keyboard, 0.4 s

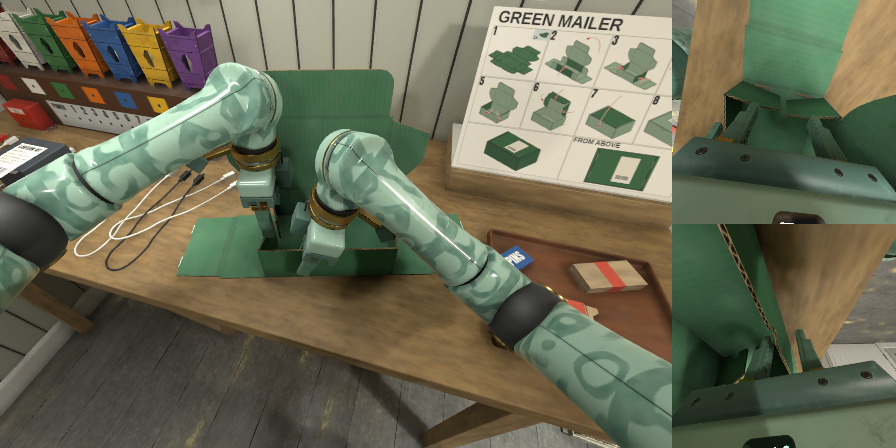R -51 410 283, -35 94 0, 1 1 -100, 32. L -116 382 359, -1 100 1, -1 -1 100, 69. Base. Head 0 49. Camera 468, 0 75 66, 100 0 0

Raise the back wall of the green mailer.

R> d50 r55 w5 k1 e4 l6 L> r1
